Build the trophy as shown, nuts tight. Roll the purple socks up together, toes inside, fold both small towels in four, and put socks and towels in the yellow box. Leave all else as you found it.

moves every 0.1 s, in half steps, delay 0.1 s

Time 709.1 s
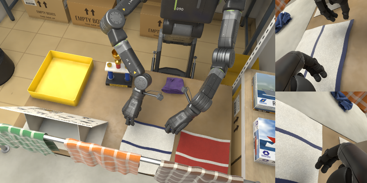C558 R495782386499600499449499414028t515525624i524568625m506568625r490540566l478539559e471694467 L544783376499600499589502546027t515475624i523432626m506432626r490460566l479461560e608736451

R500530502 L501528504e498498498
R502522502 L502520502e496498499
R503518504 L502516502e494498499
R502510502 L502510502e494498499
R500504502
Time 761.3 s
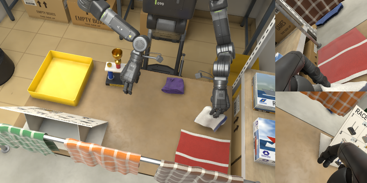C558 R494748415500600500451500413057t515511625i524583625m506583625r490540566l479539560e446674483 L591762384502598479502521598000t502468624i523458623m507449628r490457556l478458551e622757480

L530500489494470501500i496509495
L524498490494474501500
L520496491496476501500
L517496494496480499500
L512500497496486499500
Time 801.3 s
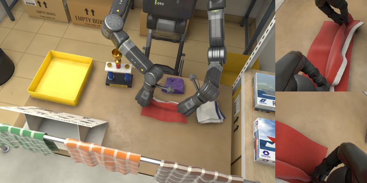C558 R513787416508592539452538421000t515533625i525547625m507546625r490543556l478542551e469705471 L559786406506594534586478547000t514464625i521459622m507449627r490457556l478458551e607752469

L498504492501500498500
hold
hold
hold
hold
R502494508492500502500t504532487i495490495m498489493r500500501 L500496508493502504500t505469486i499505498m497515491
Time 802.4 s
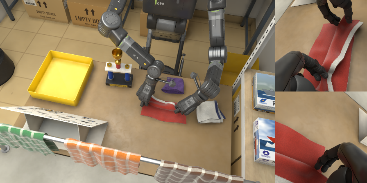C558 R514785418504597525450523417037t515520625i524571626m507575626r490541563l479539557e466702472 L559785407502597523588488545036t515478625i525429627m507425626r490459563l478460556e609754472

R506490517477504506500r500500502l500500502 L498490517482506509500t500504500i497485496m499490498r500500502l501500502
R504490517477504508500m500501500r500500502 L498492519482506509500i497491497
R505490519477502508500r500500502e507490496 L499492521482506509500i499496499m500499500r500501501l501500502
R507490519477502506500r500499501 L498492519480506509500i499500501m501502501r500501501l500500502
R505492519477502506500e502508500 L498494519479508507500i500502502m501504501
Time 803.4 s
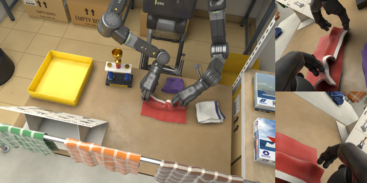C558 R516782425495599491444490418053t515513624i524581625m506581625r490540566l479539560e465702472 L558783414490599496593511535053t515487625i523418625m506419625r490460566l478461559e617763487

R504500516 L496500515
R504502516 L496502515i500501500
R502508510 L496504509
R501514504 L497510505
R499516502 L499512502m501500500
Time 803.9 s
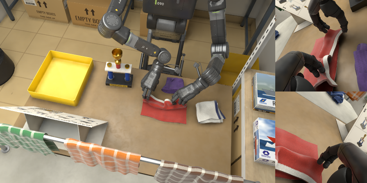C558 R518784427494599491444490418053t515513624i524581625m506581625r490540566l479539560e466703472 L557784416490599496594510533051t515486625i524420626m506421625r490460566l478461559e618764488

R499514502 L499514502
R499508502 Lm501499500
hold
hold
Lm500499500
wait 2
L496496501m500499500
hold
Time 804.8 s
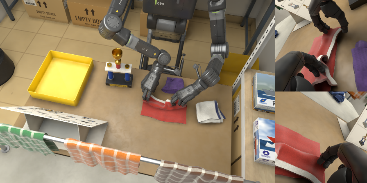C558 R518787427494599491444490418053t515513624i524581625m506581625r490540566l479539560e466706472 L557787417490599496594510533051t515486625i524420626m507420625r490460566l478461559e617764489

Lm500498500
Li500500499
hold
Lt500497500i500503500m500502500
L499500502499500502500t500495499i500505500m500505500
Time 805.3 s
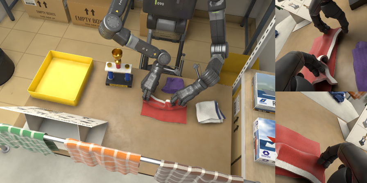C558 R518786427494599491444490418053t515513624i524581625m506581625r490540566l479539560e466706472 L557787416490599496594510533052t515486625i524419625m506419625r490460566l478461559e617764489

L496502501499500504500
L494504501499500504500t500496500i500505500m500505500
L494504501499500504500t500497500i500504500m500505500
L495504503497500505500t500497500i500504500m500505500
L496502501497500505500t500496500i500504500m500505500
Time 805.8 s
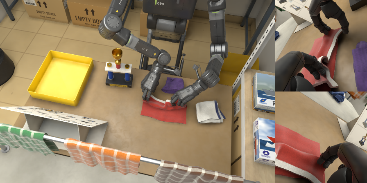C558 R518786427494599491444490418053t515513624i524581625m506581625r490540566l479539560e466706472 L556788416487599496593514533038t515480624i524427625m506427625r490460566l478461559e617765490

L494500501499500504500i500504500m500505500
L494498501499500504500t500497500i500504500m500505500
L494498501497500505500t500496500i500504500m500505500
L496496501497500505500i500504500m500505500
L496496501497500505500t499496500i500504500m500505500
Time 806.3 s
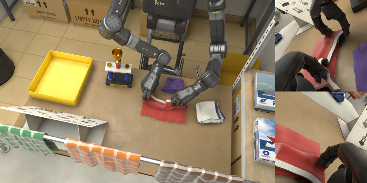C558 R518786427494599491444490418053t515513624i524581625m506581625r490540566l479539560e466706472 L555788416483598494593518533026t516475624i524433625m506435625r490460566l478461559e616765491

L496496501499500504500t499496500i500504500m500505500
L495498503499500504500t500496500i500504500m500505500e491504506
L494498501499500504500t500496500i500504500m500505500
L494500501497500505500t500496500i500504500m500505500
L494498501497500505500t500496500i500504500m500505500
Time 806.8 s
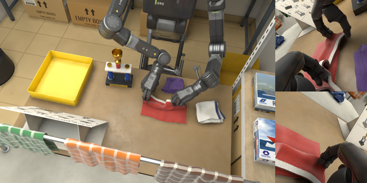C558 R518786427494599491444490418053t515513624i524581625m506581625r490540566l479539560e466706472 L553788416479597493592522532013t515469624i524440625m506442625r490460566l478461559e615766493

L495498503499500504500t500496500i500504500m500505500
L494498501499500504500t500496500i500504500m500505500
L494500501497500505500t500495500i499504500m500506499
L496498501497500505500t500495500i499504500m500506499
Lt500494499i500504500
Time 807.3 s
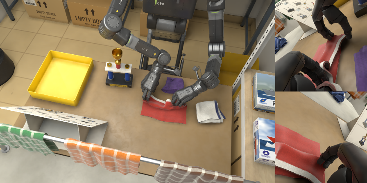C558 R518787427494599491444490418053t515513624i524581625m506581625r490540566l479539560e467706472 L552788416475596491591527532003t515465625i524445625m506449626r490460566l478461559e615767494

Lt500494499i500505500
Lt500497499i500506499
Lt500496499m500503499
Lt501483495i497507497m499508496r500500499l501500499
Lt503471489i496512495m498513492r500500497l501500497
L499498502t504463483i495516492m498518489
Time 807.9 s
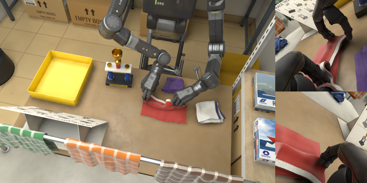C558 R518786427494599491444490418053t515513624i524581625m506581625r490540566l479539560e467706472 L552788416474596491591528532001t515465625i525449626m506450627r490460566l478461559e615767494

Li495517492r500500497l501500497
Lr500500497l501500498
Ll501500498
Li497518492r500500497l500500498
R496500501 L500494500l500500498
R493502498 L501490498501498496500r500499497l500500498
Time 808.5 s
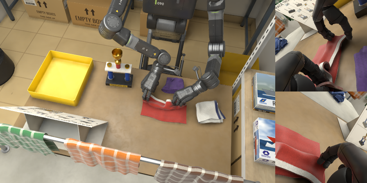C558 R518786427494599491444490418053t515513624i524581625m506581625r490540566l479539560e466706472 L552788416474596491591527532000t515463625i523448626m506450626r490460560l479461554e615767494

R488506495 L503484495502498493500l500499498
R486508491 L504480493504496491500r500499498
R485506487 L506480492504496491500r500499499
R487502481 L506480492504496491500l500499499
R490496474 L504484493506498490500r499499499
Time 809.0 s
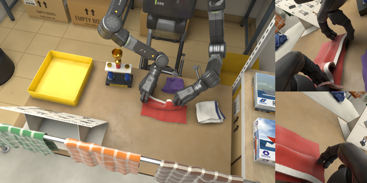C558 R515788424494599492444490418053t515513624i524581625m506581625r490540566l479539560e465706473 L554785414480598493591521535000t515463625i524449626m506451626r490459557l479460552e615765491

R491492471e505492497 L504484491506498490500r499499499l500499499
R491492469502500500500 L505488488508496492500r500499499
R493492471506500499500 L505490488508496492500r500499499
R492494469508500498500 L505492488508496492500
R492494469511500495500t500501500 L505492488508496492500
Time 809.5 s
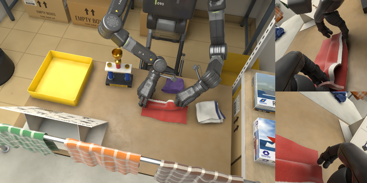C558 R513787417495600494444492418053t515513624i524581625m506581625r490540566l479539560e466705472 L555782411488599499592512539000t515463625i524449626m506451626r490457556l478458551e614763485

R491496469513500495500 L505492488511496493500
R491496469513500495500 L505492486510496491500
R490496467512500497500 L505492486510496491500
R490498467510500498500 L503492487508498492500
R489498470508500498500e516500496 L503494487509498494500
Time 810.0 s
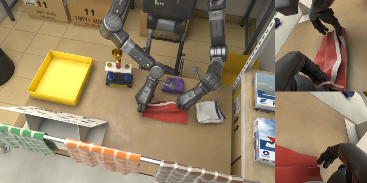C558 R511787409498600505444503417052t515513624i524581625m506581625r490540566l479539560e468706472 L557781407494600507591502542000t515464625i524449626m506451626r490457556l478458551e613759479

R489498472507500496500e516500496 L503498489511496493500
R487498472505500497500 L503500489511496493500
R487498472506500499500 L501500487511496493500
R487500472506500499500 L501502487511496495500
R489498470506500499500 L501502487511496495500
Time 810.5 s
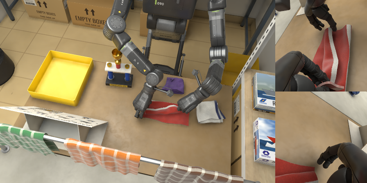C558 R508787401500599512444510418052t515513624i524581625m506581625r490540566l479539560e471706471 L558781404499599516589493545000t515464625i524449626m506451626r490457556l478458551e610755473

R489498470506500499500 L503504489509496494500
R489496472504500499500 L501502487509496494500
R489496472 L501504487511496493500
R490498474 L501504485511496495500
R490498478500500498500 L501504487509496496500
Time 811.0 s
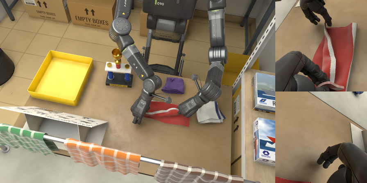C558 R506787393501599516444514418052t515513624i524581625m506581625r490540566l479539560e478709470 L559783401503597526587485547000t515464625i524449626m506451626r490457556l478458551e607750468

R489498482 L502502489509496496500
R493496487e519516502 L500500492507498494500
R497498495e515518501 L501500496505498497500
R498490499e506510501
R496478501e494498499
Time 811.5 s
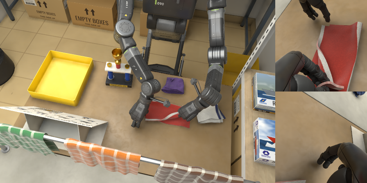C558 R504787389502599516444514418052t515513624i524581625m506581625r490540566l479539560e483712471 L560784398505595532585479547000t515464625i524449626m506451626r490457556l478458551e605746464

R494462508e475490498 L499498502
R489454515e457488502
R483448523498496500500e440484506
R478450530498494499500
R476452537498492499500
